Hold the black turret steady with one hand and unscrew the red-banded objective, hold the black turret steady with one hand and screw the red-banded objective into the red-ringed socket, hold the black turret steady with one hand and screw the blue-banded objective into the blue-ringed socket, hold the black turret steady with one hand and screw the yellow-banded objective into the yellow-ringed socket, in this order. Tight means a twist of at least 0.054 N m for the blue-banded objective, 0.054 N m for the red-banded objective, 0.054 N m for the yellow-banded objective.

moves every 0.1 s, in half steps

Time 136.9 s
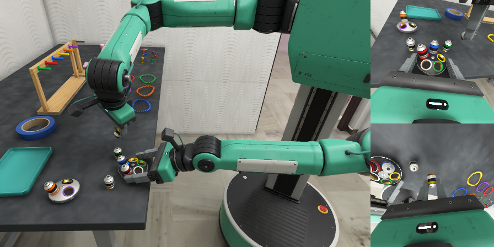C533 R456601387498593536423476559021e469529457 L467614364410541514515500599079e609577348

R553492436515466446500
R543500447511468445500
R534510460509470447500
R524514471504476454500e514516423
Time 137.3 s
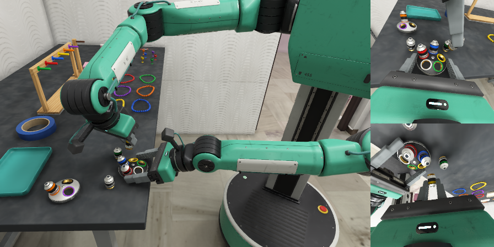C533 R465601376522586546408502540021e471533438 L467614364410541514515500599079e609577348

R515516482502486472500e512504451
R507512491e506498469
hold
hold
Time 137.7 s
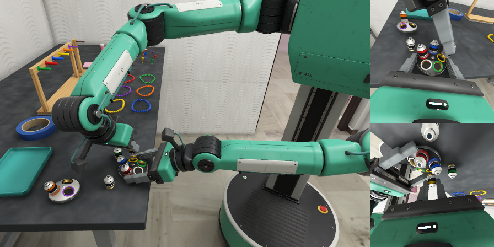C533 R467604372532580550407517532021e472533432 L467614364410541514515500599079e609577348

hold
hold
hold
R502498500
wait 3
R502500500502498498500
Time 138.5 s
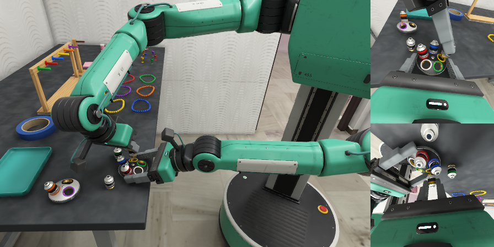C533 R467604372532581550407517532021e472533432 L467614364410541514515500599079e609577348

R502504498
R503506496504498499500
R503508496
R504508497
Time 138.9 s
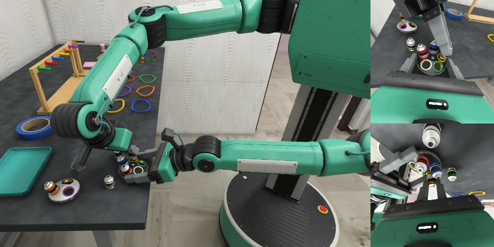C533 R467606371532579552407518531021e473534429 L467614364410541514515500599079e609577348

R502506498
R502502498
hold
R504498501
hold
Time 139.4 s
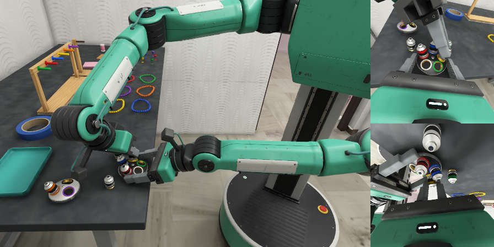C533 R467607371532579552407518531020e474535428 L467614364410541514515500599079e609577348

hold
hold
hold
R502498500500500500510
R502498500500500500509
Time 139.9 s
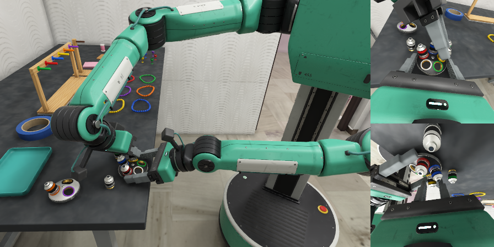C533 R467607371532579552407518531030e474535428 L467614364410541514515500599079e609577348

hold
hold
R504498501498502502500
R504498501492502503500
R502496500479504507500
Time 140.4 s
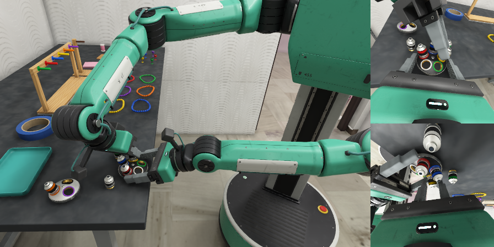C533 R467608371532580550407518531029e473535429 L467614364410541514515500599079e609577348

R500496502468506512500
R502498502462508513500
R504498501458508513500
R502498500458508515500
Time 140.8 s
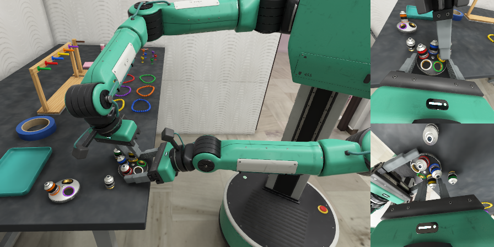C533 R467608371526593526407518531029e470532445 L467614364410541514515500599079e609577348

R502498500458508515500
R502498500458508515500
R502498500456508514500
R502498500458508515500
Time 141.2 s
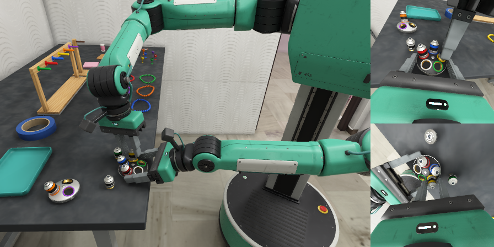C533 R467608371517598499407517531029e469531464 L467614364410541514515500599079e609577348

R502498500458508513500
R502498500464506511500
R502498502473504508500
R504498501485502504500
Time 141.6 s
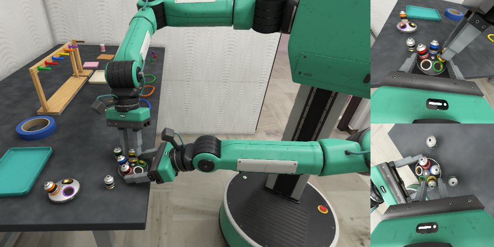C533 R467608371507595469407517531029e471531477 L467614364410541514515500599079e609577348

R504498501494502501500
hold
hold
hold
hold
